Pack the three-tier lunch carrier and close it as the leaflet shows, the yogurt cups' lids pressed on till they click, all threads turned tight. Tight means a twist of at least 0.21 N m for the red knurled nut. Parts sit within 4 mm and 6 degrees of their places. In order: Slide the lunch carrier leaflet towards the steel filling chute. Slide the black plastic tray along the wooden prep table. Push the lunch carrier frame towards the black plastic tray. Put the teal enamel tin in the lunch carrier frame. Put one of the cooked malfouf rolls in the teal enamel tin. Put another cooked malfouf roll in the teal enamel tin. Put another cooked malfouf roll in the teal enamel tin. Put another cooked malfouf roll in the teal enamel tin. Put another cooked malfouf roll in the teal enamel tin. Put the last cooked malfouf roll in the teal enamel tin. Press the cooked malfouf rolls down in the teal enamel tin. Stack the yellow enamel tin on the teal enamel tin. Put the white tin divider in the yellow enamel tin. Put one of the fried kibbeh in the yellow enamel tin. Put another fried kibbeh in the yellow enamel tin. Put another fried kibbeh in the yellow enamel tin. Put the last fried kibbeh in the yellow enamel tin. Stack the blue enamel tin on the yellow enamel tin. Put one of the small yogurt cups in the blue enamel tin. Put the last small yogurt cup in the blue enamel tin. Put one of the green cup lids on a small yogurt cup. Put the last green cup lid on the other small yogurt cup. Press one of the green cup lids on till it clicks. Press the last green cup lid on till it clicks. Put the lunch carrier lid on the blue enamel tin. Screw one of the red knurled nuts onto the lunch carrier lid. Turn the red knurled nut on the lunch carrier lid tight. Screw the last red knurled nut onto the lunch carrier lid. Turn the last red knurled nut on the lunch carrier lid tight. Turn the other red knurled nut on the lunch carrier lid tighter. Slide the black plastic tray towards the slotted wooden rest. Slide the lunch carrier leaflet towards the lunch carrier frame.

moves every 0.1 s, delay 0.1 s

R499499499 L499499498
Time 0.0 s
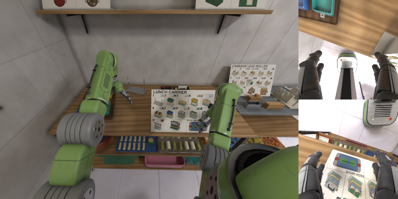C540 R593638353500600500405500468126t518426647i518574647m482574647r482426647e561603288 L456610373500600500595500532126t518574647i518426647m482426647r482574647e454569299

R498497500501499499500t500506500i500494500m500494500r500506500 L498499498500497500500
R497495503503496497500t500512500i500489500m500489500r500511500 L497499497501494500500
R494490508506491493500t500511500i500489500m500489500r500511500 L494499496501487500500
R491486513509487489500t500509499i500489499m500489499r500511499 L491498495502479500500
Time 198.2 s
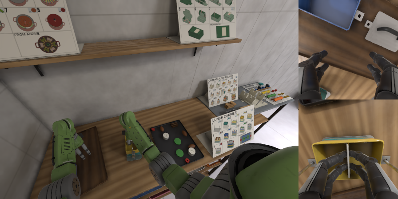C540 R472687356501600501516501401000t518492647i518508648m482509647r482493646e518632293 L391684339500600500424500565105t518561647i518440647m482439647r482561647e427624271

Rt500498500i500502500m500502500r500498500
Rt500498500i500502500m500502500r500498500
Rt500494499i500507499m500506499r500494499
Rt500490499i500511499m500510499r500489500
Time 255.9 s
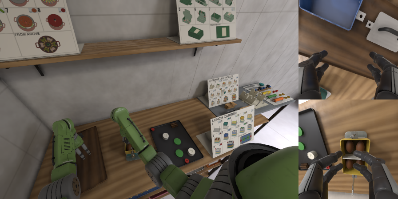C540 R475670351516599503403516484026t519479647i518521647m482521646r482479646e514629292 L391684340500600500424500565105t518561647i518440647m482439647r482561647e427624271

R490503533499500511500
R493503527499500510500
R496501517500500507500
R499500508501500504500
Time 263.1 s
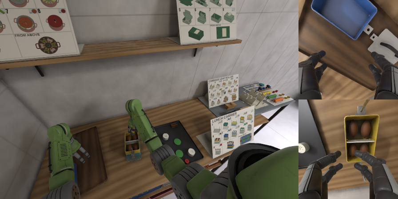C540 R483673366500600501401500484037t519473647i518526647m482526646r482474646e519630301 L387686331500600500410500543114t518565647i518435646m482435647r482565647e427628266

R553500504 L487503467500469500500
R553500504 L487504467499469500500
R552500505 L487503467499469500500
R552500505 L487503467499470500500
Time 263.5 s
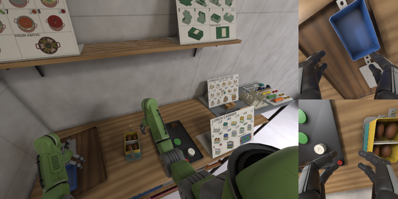C540 R506673369499600500401499484051t519466647i518533647m482533646r482467646e529633299 L381687317500600501400500497114t518565647i518435647m482435647r482565647e428633257

R548500503 L488503469499472500500
R542500502 L490502473499476500500
R530499502 L493501481500483500500
R519500501 L496501489500490500500
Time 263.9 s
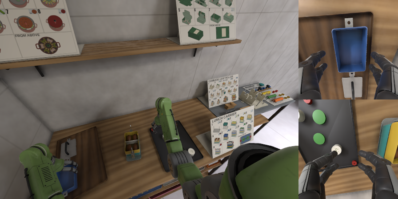C540 R525673370499600500401499484051t519466647i518533647m482534646r482466646e537634298 L376689305500600500409500459114t518565647i518435647m482435647r482565647e428636250

L499501494
R502499500 L500500498499499500500
hold
hold
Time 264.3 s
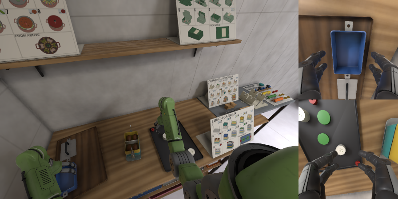C540 R528673371499600500401499484051t519466647i518533647m482534646r482466646e539634298 L375689303500600500412500453114t518565647i518435647m482435647r482565647e428637248

hold
L501505499501500501500
L501511499
L501518499
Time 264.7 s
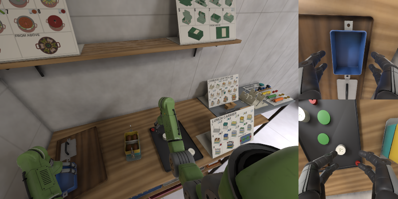C540 R528673371500600500401500484051t519466647i518533647m482534646r482466646e539634298 L375691303500600500412500453114t518565647i518435647m482435647r482565647e429637248

L501522500
L501520499
L500513499
L500506499
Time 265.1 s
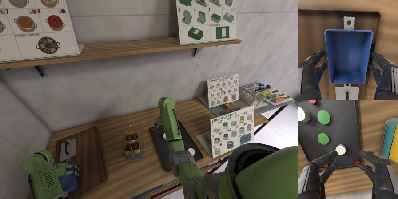C540 R528673371500600500401500484051t519466647i518533647m482534646r482466646e539634298 L375699303500600500412500453114t518565647i518435647m482435647r482565647e429639247

L501501499
hold
hold
Lt500496500i500503500m500503500r500497500
Lt500490500i500509500m500508500r500491500
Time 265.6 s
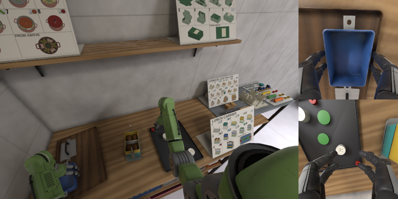C540 R528673371500600500401500484051t519466647i518533647m482534646r482466646e539634298 L375700303500600500412500453114t518565647i518435647m482435647r482565647e429640247

Lt500487500i500512500m500512500r500488500
Lt500491500i500512500m500511500r500489500
Lt500501500i500501500m500501500r500495500
Lt500501501i500508501m500508501r500492501
Lt500490502i500523501m500523501r500478501
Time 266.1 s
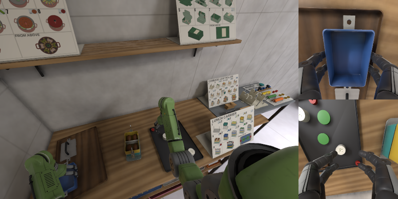C540 R528673371500600500401500484051t519466647i518533647m482534646r482466646e539634298 L375700303499600500412500453098t518557647i518443646m482443646r482556646e429640247

Lt500479501i500537498m500537498r500464498
Lt500477500i500538497m500538497r500460496
L500494499
L500486499
L501474499
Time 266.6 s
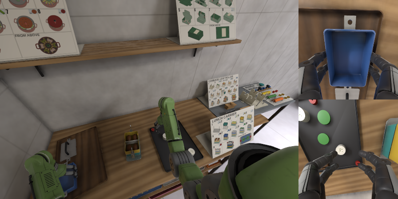C540 R528673371500600500401500484051t519466647i518533647m482534646r482466646e539634298 L375700303500600500412500453094t518556648i518446647m482446647r482556647e429640247

L504465500
L512465505500498500500
L521470509500495499500
L532476514500493500500
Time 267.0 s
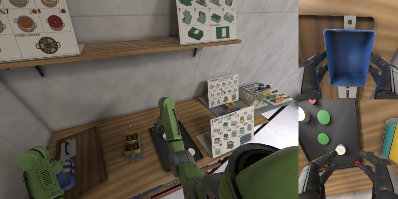C540 R528673371500600500401500484051t519466647i518533647m482534646r482466646e539634298 L379686305499600501413500451094t518556648i518446647m482446647r482556647e431637248

L541480519499491500500
L545481520499491499500
L545482520500491499500
L545482520500490499500
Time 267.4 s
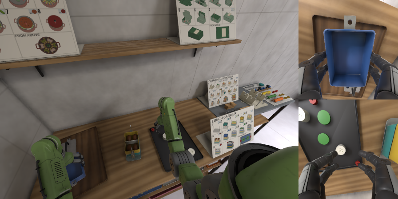C540 R528673371500600500401500484051t519466647i518533647m482534646r482466646e539634298 L393678311499600500419499442094t518556648i518446647m482446647r482556647e435636249

L545482520500490499500
L545482520500490499500
L545482520500491499500
L545482520501491500500
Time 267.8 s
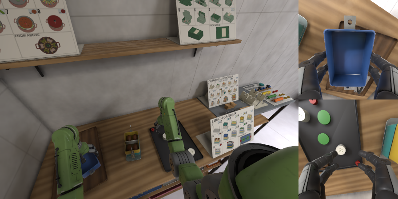C540 R528673371500600500401500484051t519466647i518533647m482534646r482466646e539634298 L415670321499600500430499429094t518556648i518446647m482446647r482556647e441633254

L545482519501490500500
L544482519500490499500
L543481519500491499500
L540483517501492499500
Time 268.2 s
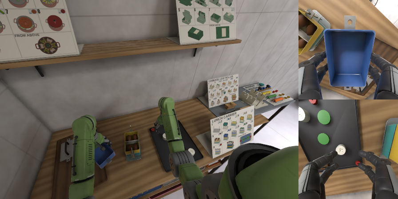C540 R528673371500600500401500484051t519466647i518533647m482534646r482466646e539634298 L432664329499600500440499420094t518556648i518446647m482446647r482556647e445629258

L534486514501493499500
L523489510500495499500
R500499498 L514493505500497499500
L506496502
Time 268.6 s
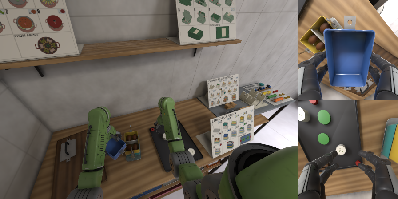C540 R528673371500600500401500484051t519466647i518533647m482534646r482466646e539634298 L446658335499600500448499414094t518556648i518446647m482446647r482556647e450623263

L501498499501500500500
hold
L500499498
hold
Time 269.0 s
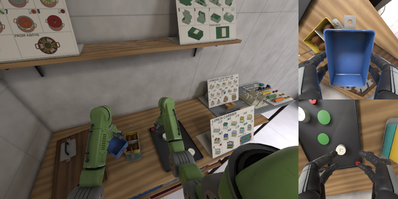C540 R528673371500600500401500484051t519466647i518533647m482534646r482466646e539634298 L448657336499600500449500414094t518556648i518446647m482446647r482556647e450623264

hold
L501498500500502500500
L503497502500504500500
L508497506500509500500e503492508
Re500499501 L514498511500515500500e505488510
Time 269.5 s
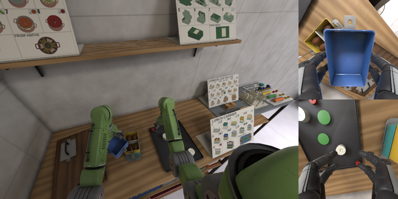C540 R528673371500600500401500484051t519466647i518533647m482534646r482466646e539634298 L449657337499600500447500415094t518556648i518446647m482446647r482556647e451622264

Re500501501 L520498516500521500500e507486514
Re500502502 L524498519500525500500e509485516
L525498520501527500500e510487519
L526498520501528500500e511489520
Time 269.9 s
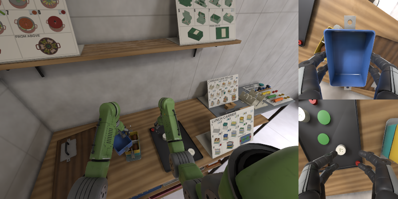C540 R528673371500600500401500484051t519466647i518533647m482534646r482466646e539635298 L457657344499600499424499434094t518556648i518446647m482446647r482556647e454617270

L525498520501527500500e511490521
L523499518501525500500e510490519
L518502514500520499500
L512505510500515499500
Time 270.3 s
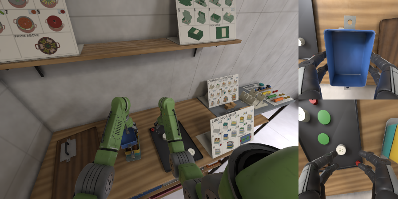C540 R528673370500600500401500484051t519466647i518533647m482534646r482466646e539635298 L468657353499600500405499469094t518556648i518446647m482446647r482556647e458612278

L506514505501508500500
L502522501501503500500
L500521499
L499513499
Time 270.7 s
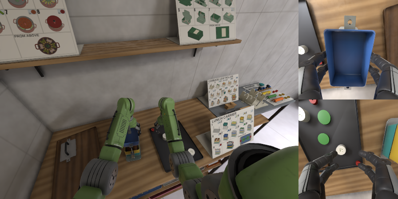C540 R528673370500600500401500484051t519466647i518533647m482534646r482466646e539635298 L472664356499600499401499483094t518556648i518446647m482446647r482556647e460613281

L499506498
L499501498
L499499498501500500500
hold
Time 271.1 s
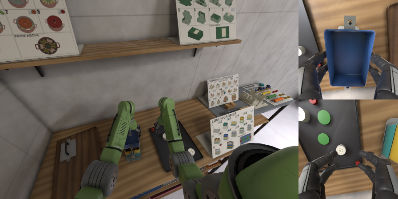C540 R528673370500600500401499484051t519466647i518533647m482534646r482466646e539635298 L472668356499600500401499483094t518556648i518446647m482446647r482556647e460615280

hold
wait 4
L498498498
hold
hold
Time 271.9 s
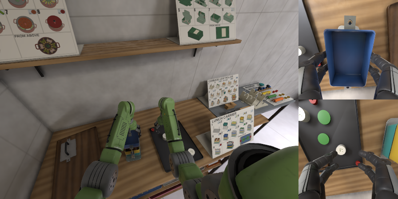C540 R528673370500600500401499484051t519466647i518533647m482534646r482466646e539635298 L471668356499600500401499483094t518556648i518446647m482446647r482556647e460616280

hold
L500501499
L500504499
L500504498
L500503498
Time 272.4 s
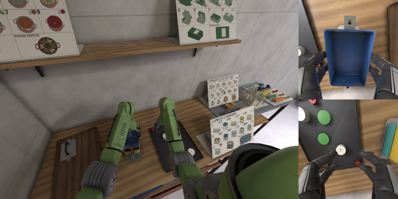C540 R528673370500600500401499484051t519466647i518533647m482534646r482466646e539635298 L471669356499600500401499483094t518556648i518446647m482446647r482556647e460616280

L500502498
hold
L499499499
hold
hold
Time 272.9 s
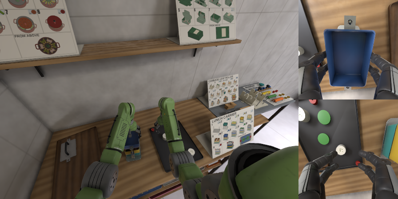C540 R528673370500600500401499484051t519466647i518533647m482534646r482466646e539635298 L472670356499600500401499483094t518556648i518446647m482446647r482556647e460617280

hold
L499502498
L499506498
L499510498e500509502
L500511499e500509502
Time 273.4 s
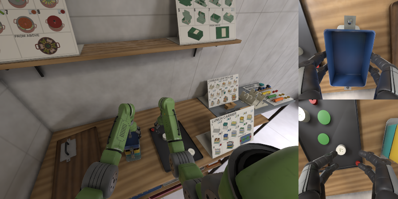C540 R528673370500600500401499484051t519466647i518533647m482534646r482466646e539635298 L471672356499600500401499483094t518556648i518446647m482446647r482556647e460617280

L500509499e500505502
L500505499e500501501
L499503498e500501501
Le499500501
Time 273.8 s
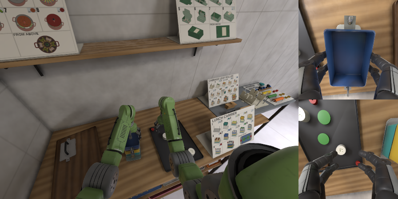C540 R528672370499600500401499484051t519466647i518533647m482534646r482466646e539634298 L472675356499600500401499483094t518556648i518446647m482446647r482556647e460619280

hold
hold
R502503500 Lt500489500i500519500m500519500r500479500
R504508501 Lt500501500i500500501m500500501r500500501
R508517503 Li500499500m500499500r500501500
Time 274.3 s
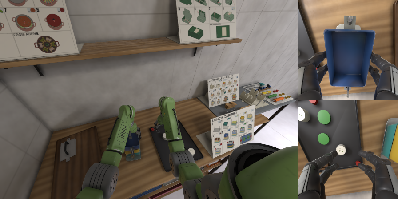C540 R529673371500600500401500485051t519466647i518533647m482534646r482466646e539635298 L472675356499600500401499483095t518556647i518446647m482446647r482556646e460619279

R511524506 Lt500501500i500499500m500499500r500501500
R513528506 Lt500501500i500499500m500499500r500501500
R513527506 Lt500502500i500498500m500498500r500502500
R510520504 L500494499t500504500i500496500m500496500r500504500
